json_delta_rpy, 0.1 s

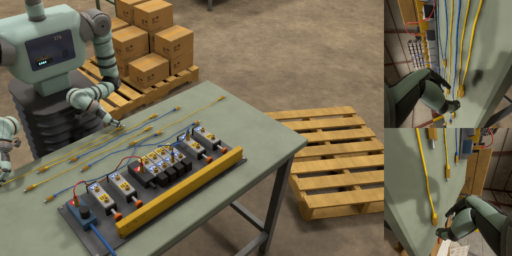R 285 -389 35, 0 -70 -71, 100 1 -2, 19, tips 13 18 105, 13 61 105, 5 37 63. L 279 136 38, -2 71 -70, -100 -1 2, 19, tips 13 -17 104, 13 -61 105, 5 -37 63. Base. Camera 1430 -464 1036, -58 52 -63, 66 75 2

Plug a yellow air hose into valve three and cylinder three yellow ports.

{"right": {"position": {"x": -0.7, "y": 2.2, "z": -7.6}, "grip": 0.17, "thumb": {"thumb_x": -0.1, "thumb_y": 6.4, "thumb_z": 0.0}, "index": {"index_x": 0.1, "index_y": -4.3, "index_z": 0.1}}, "left": {"position": {"x": -0.6, "y": -0.7, "z": -9.1}, "rotation": {"roll": 0.0, "pitch": 0.0, "yaw": -0.5}, "grip": 0.19, "thumb": {"thumb_x": -0.1, "thumb_y": -4.1, "thumb_z": 0.0}, "index": {"index_x": 0.1, "index_y": 4.0, "index_z": 0.0}}}
